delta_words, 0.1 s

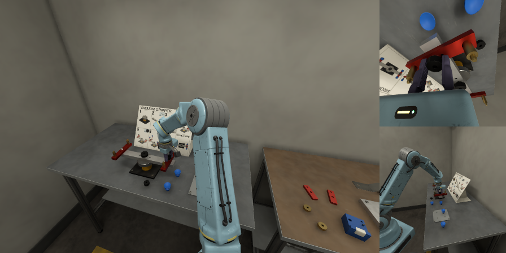R -121 536 594, 0 100 0, -54 0 -84, 28. Base. Camera 664, 0 50 87, 100 0 0

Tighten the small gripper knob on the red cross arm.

R left 6 down 2 away 6 cw 27 tipright 1 close 28
